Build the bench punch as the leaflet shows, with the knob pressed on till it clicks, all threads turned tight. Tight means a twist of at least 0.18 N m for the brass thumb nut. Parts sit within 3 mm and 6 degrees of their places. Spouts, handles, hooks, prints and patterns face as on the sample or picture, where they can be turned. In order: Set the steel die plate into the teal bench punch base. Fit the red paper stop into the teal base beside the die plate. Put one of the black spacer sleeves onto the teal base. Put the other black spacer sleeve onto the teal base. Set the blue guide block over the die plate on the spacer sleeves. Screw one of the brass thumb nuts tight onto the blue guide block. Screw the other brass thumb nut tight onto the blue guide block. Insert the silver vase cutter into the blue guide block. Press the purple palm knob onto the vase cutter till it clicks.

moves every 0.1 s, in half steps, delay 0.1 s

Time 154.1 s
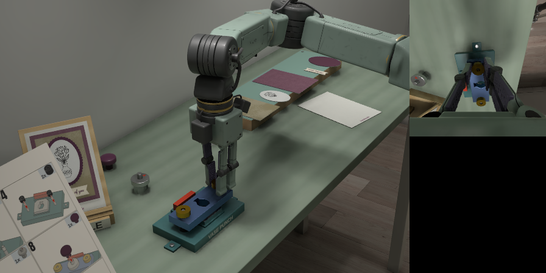C530 R500649475500600500573500432024e542602554

hold
hold
R500500500500506500500
R500500500500528500500
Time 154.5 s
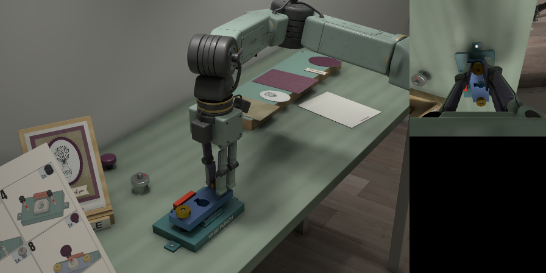C530 R500649475500600500573500431024e542601554

R500500500500554500500
R500500500500582500500
R500500500500600500500
R500500500501610502500
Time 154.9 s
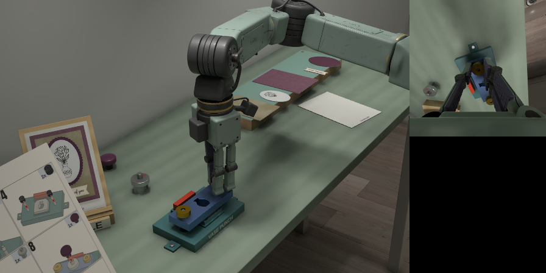C530 R500649475500600500545500411024e542600554

R500500500501610502500
R498500501501612502500
R498500501500610500500
R498500501500610500500
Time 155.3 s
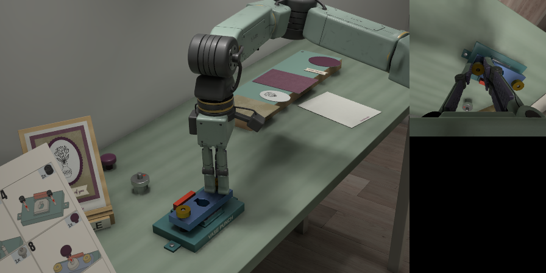C530 R500649475500600500460500408024e543595554

R498500501501614502500
R498500501503612500500
R498500501503612500500
R498500501501612502500
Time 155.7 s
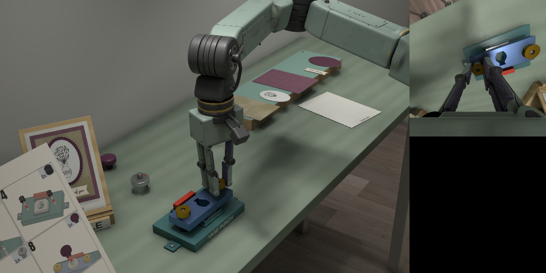C530 R500649475500600500410500456024e544591554

R498500501500614500500
R497500502500614500500
R500500503501610502500
R500500503503610500500
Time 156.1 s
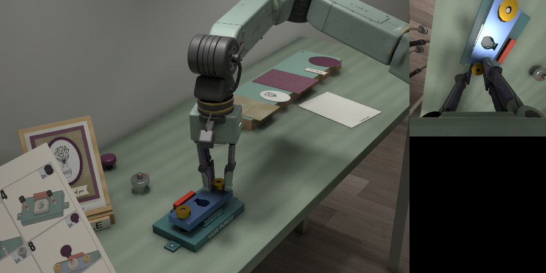C530 R500649474500600500410500543024e546583553

R500500503502612499500e502484496
R500500503502614499500e500500500
R500500503502612499500
R500500503502612499500e498506501
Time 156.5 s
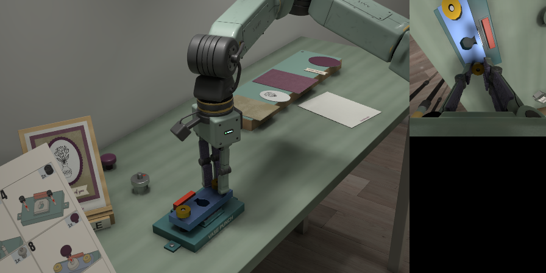C530 R500649474500600500467500594024e546581552

R500500503503614500500e497508502
R500500503503612500500
R501500502502610499500e500498500
R501500502502612499500e500500500
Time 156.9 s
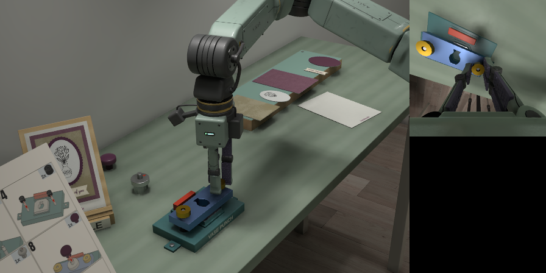C530 R500649475500600500545500589024e546581552

R501500502502610499500e500500500
R501500502502612499500e498506501
R501500502502610499500
R501500502502596499500e502488496
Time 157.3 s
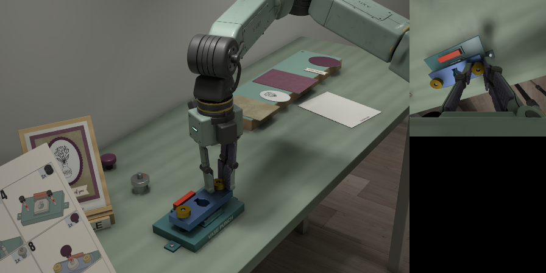C530 R500649475500600500591500540024e546582552

R501500502500574500500
R501500502500542500500
hold
hold
